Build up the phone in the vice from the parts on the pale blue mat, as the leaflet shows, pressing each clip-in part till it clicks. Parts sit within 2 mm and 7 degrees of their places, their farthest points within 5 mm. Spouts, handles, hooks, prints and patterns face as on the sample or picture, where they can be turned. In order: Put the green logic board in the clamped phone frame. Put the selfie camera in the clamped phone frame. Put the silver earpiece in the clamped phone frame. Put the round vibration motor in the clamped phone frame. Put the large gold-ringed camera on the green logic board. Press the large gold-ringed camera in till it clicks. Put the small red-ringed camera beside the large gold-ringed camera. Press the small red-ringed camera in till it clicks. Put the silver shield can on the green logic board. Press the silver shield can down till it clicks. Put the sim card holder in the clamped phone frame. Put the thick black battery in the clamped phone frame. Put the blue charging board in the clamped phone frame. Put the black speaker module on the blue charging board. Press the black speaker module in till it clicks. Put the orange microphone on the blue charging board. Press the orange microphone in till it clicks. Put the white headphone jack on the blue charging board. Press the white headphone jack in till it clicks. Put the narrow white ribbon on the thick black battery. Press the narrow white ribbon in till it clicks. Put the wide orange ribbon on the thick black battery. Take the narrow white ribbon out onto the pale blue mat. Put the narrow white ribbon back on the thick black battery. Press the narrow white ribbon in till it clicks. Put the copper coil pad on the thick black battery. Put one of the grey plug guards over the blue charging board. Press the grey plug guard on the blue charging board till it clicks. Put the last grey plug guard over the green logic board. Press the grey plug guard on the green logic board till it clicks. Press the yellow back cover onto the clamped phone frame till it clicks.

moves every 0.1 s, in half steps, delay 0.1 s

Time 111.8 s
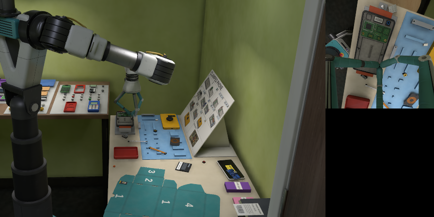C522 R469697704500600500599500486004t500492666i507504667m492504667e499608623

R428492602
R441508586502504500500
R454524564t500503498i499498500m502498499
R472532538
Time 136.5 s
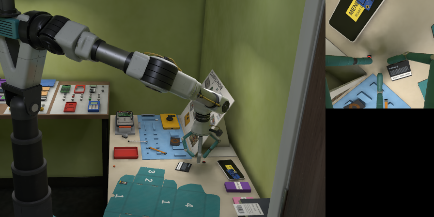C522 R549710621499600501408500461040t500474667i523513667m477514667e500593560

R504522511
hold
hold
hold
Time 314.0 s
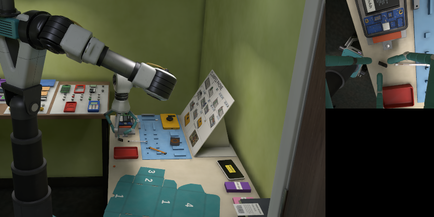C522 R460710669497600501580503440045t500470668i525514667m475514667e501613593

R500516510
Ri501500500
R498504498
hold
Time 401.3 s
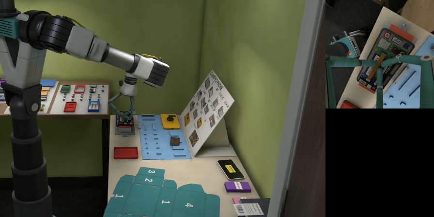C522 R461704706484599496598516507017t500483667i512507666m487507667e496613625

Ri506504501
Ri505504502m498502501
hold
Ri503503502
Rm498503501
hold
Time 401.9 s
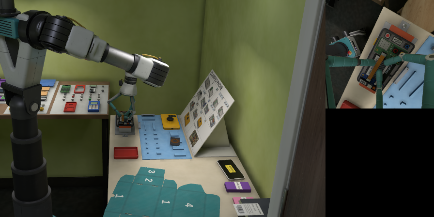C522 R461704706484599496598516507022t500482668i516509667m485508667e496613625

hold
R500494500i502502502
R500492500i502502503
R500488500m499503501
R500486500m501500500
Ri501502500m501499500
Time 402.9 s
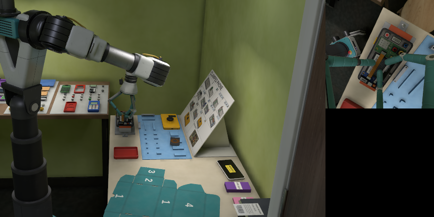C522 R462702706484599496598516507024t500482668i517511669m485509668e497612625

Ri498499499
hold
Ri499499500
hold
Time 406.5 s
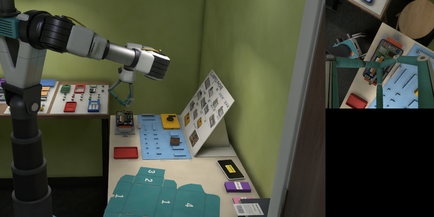C522 R460690711484599496599516506000t500494667i505503668m495502667e497607629

R526504459501508496500m503499499
R534506450501508494500t500502498
R539508439501510494500
R542508434501510494500
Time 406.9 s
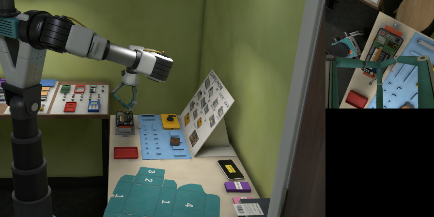C522 R467691703487599498599513502000t500494667i505503668m495502667e501606620

R545508430501510494500
R547508430501510494500
R547510430499512494500
R545514430499512494500
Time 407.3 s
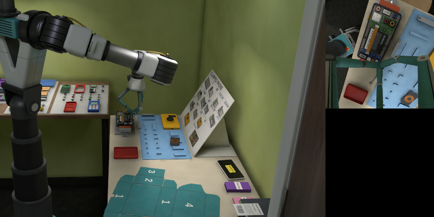C522 R476693690491600499599509495000t500494667i505503668m495502667e504604607

R543518430499512492500
R543522430501510492500
R543526432501510492500
R540530433501510494500
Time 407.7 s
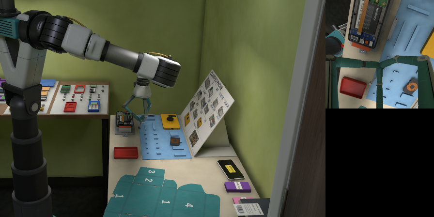C522 R484698678495600500599505488000t500494667i505503668m495502667e505602594

R536532439499510494500
R531530444499510494500
R523528453501508496500
R518522462501506496500
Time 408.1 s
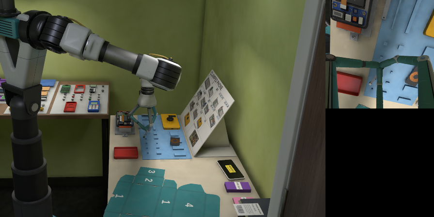C522 R491703668498600500598502482000t500494667i505503668m495502667e505601585

R512516473501504496500
R509508483
R503504492500502498500
hold
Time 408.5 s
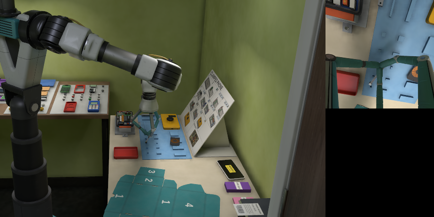C522 R493706664500600500598500480000t500494667i505503668m495502667e505600582

hold
hold
R498500500500502500500
R498506500500504500500
R498514502500508500500
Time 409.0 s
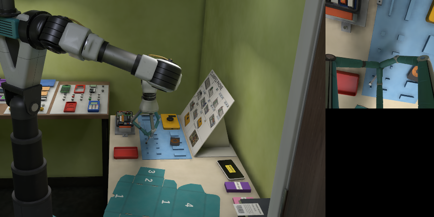C522 R493707664500600500598500479000t500494667i505503668m495502667e505601582

R495522503500510500500
R495528503500508500500
R497528504500506500500t500503499
R498522502500504500500
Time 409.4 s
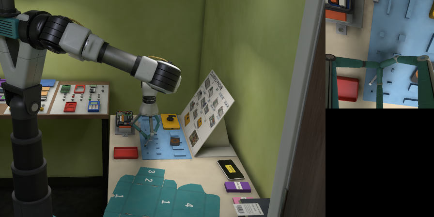C522 R493712665500600500597500474000t500494667i505503668m495502667e504603584

R496514501
hold
hold
R498498500m503498499
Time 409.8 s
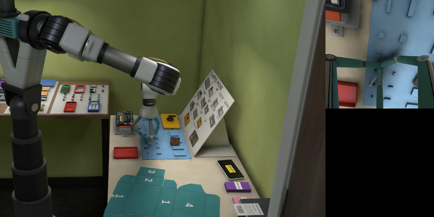C522 R493714665500600500596500473000t500494667i505503668m496503667e504604584

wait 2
R494498501
R490496500
R486492502
R486486502
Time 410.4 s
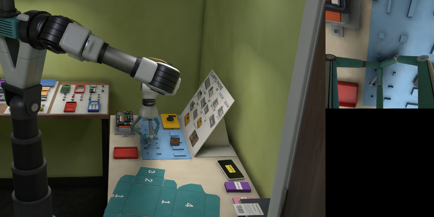C522 R492714665500600500596500473000t500494667i505503668m495503667e504604585

R488480502
R490476502
R494476501
R496482501
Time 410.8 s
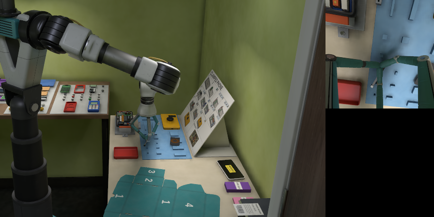C522 R490711665500600500596500473000t500494667i505503668m495503667e504603584

hold
hold
hold
R500498498500502500500
R502500498500506500500
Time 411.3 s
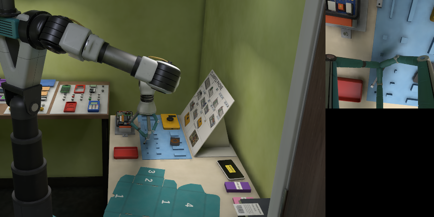C522 R490709666500600500596500473000t500494667i505503668m495503667e504603584

R509506497500510500500
R510512498500512498500t500502498
R509516497500512498500
R502518498
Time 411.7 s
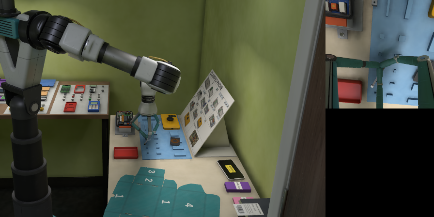C522 R492711665500600500594500467000t500494667i505503668m495503667e504603584

R498516498500504500500
R498512500
hold
R498500500
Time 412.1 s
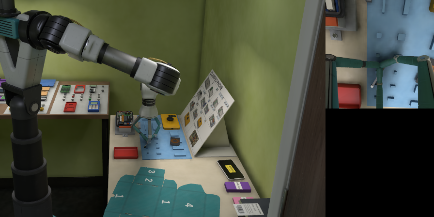C522 R493714665500600500594500465000t500494667i505503668m495502667e504605584

hold
hold
hold
hold
R496498499
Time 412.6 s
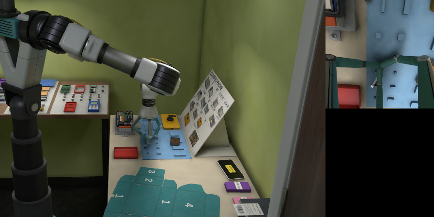C522 R493714665500600500594500465000t500494667i505503668m495502667e504605584

R492498501
R490498502
R487496504
R485496504
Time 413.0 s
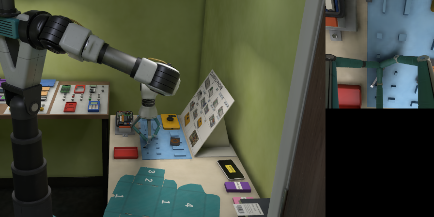C522 R492714665500600500594500465000t500494667i505503668m495503667e504605585

R485498504
R485498504
R485498506
R485498506
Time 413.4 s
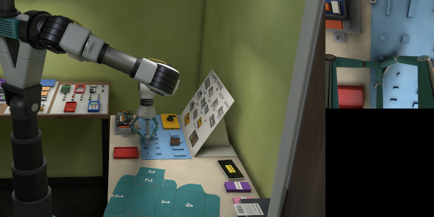C522 R490714666500600500594500465000t500494667i505503668m495502667e503606586

R487498504
R490496502
hold
hold
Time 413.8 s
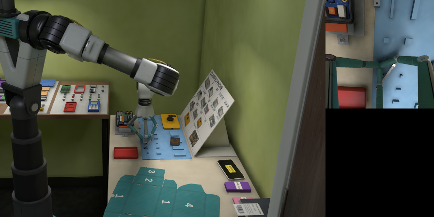C522 R488714667500600500594500465000t500494667i505503668m495502667e503606586

R498498500
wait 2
R498490500t500500499i498499498m502500499
R498482500500502500500t500493500i505503499m495504500
R498478500500510500500t500485500i513508500m487508500
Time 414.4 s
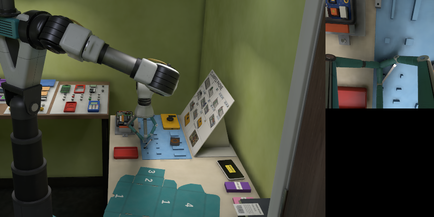C522 R488713667500600500594500465000t500493667i505503668m495503667e503605586

R498478500500520500500t500484501i514509501m485509501e505486495
R498482498500530500500
R498484498500536500500t500497500i504502500m496502500
R499488496502540502500
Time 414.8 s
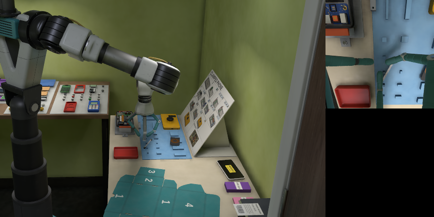C522 R488710667500600500588500453034t500476667i520512668m480512668e504604585

R501488494502542502500
R503490490502544502500
R503490490502544502500
R501492490504542503500
